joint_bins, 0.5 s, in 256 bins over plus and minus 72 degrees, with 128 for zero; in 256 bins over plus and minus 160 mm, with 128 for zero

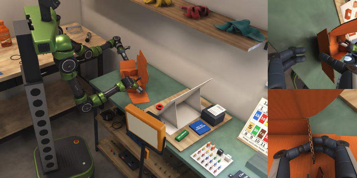R joints -6 9 100 38 -65 79, 672 -107 13, 71 -3 -70, -4 -100 0, 0, tips 0 -7 127, 12 7 130, -12 8 129. L joints 21 40 55 83 -113 68, 686 235 74, 24 -68 -69, -35 -73 59, 30, tips 0 24 129, 12 -23 130, -12 -22 130. Torso joints 595. Base. Camera -149 -1681 1315, 35 73 -59, 92 -40 5

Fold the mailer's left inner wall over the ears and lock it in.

128 128 128 128 128 128 0 128 128 128 128 128 128 128 128 128 118 122 136 134 132 134 60 128 128 128 128 128 128 128 128 128 128 128 128 128
